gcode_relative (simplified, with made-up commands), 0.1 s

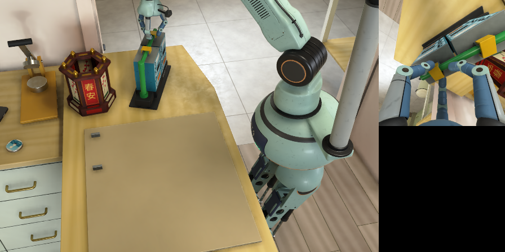R 404 -415 200, 1 2 -100, 99 17 1, 33, tips 0 -25 147, 20 11 142, -21 14 147. Base. Camera 524 940 1046, -14 -70 -70, -98 19 1

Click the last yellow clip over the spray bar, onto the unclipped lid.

G91 G1 X0.0 Y0.0 Z0.0 A0.0 B0.0 C0.0 S15.4
M100 (index) 0.7 1.6 0.4
